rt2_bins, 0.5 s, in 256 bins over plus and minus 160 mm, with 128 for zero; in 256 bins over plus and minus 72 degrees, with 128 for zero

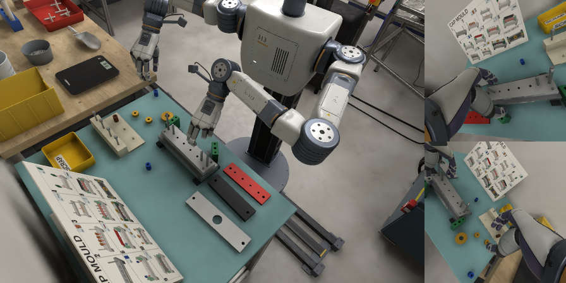R 419 -306 1063, 1 0 -100, 97 26 0, 40, tips 15 19 124, 24 74 126, 6 75 125, -10 40 66, -21 39 59. L 473 -45 986, 2 -8 -100, -99 -17 -1, 68, tips 15 -5 124, 24 -88 126, 7 -88 125, -10 -40 66, -21 -39 59. Base. Camera 932 324 1709, -50 -34 -79, -61 79 5

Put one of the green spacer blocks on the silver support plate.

0 128 128 128 128 128 128 148 128 128 128 128 128 128 128 128 128 128 128 128 128 128 128 109 153 124 133 129 163 76 128 128 128 128 128 128 128 128 128 128 128 128 128 128 128 128 128 128
